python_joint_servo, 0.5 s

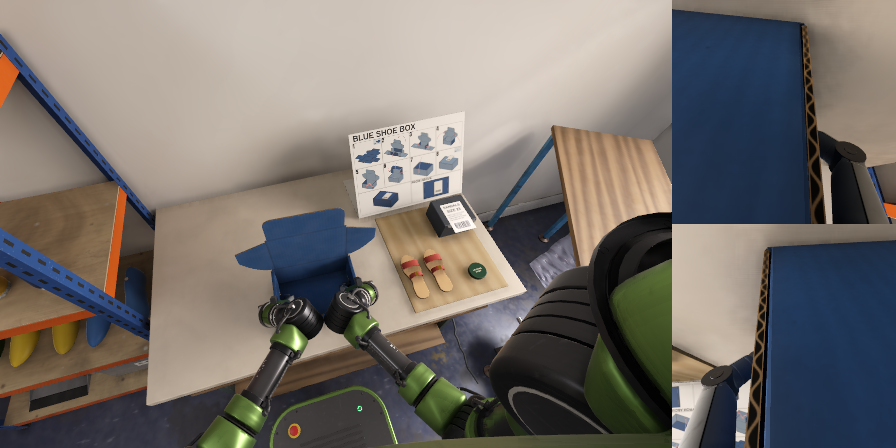R joints -27 -16 97 -52 -79 -41, 443 -172 32, 57 0 -82, 0 100 -1, 4, tips 0 -14 144, 12 8 143, -12 6 147. L joints -42 -5 88 -50 -89 -35, 455 54 30, 55 -5 -83, 7 100 -1, 8, tips 0 13 143, 12 -15 144, -12 -9 146. Torso joints 714. Base. Head -16 56. Camera 95 -19 928, 54 -16 -83, -28 -96 0
right.servo_j([-0.468, -0.275, 1.693, -0.903, -1.381, -0.714])
right.gripper.move(0.004)
right.move_thumb(0.000, -0.014, 0.144)
right.move_index(0.012, 0.008, 0.143)
right.move_middle(-0.012, 0.006, 0.147)
left.servo_j([-0.741, -0.091, 1.530, -0.864, -1.552, -0.607])
left.gripper.move(0.008)
left.move_thumb(0.000, 0.013, 0.143)
left.move_index(0.012, -0.015, 0.144)
left.move_middle(-0.012, -0.009, 0.146)
torso.move(0.714)
base.move(0.000, 0.000, 0.000)
head.move(-0.281, 0.977)

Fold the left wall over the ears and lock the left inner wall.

right.servo_j([-0.488, -0.280, 1.713, -0.915, -1.427, -0.662])
right.gripper.move(0.009)
right.move_thumb(0.000, -0.017, 0.144)
right.move_index(0.012, 0.011, 0.143)
right.move_middle(-0.012, 0.009, 0.147)
left.servo_j([-0.765, -0.109, 1.560, -0.895, -1.573, -0.570])
left.gripper.move(0.013)
left.move_thumb(0.000, 0.016, 0.143)
left.move_index(0.012, -0.018, 0.144)
left.move_middle(-0.012, -0.012, 0.146)
torso.move(0.712)
head.move(-0.279, 0.978)
